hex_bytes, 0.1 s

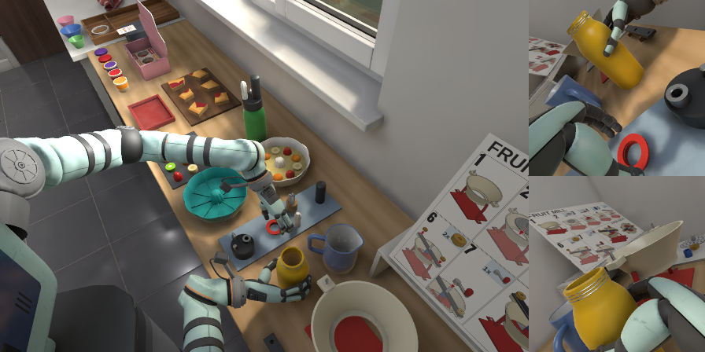R 11 698 325, 65 25 72, 74 0 -67, 61, tips 13 4 105, 18 77 105, 3 78 105. L -28 758 484, 2 100 -2, -68 3 74, 50, tips 13 -9 105, 18 -71 105, 4 -73 105. Base. Camera 1594, -6 76 65, 100 7 0

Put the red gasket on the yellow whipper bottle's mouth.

8008008008008008006C08008008008008008008008008008098008478008008006047F78927F48007938008007C67FC800800800
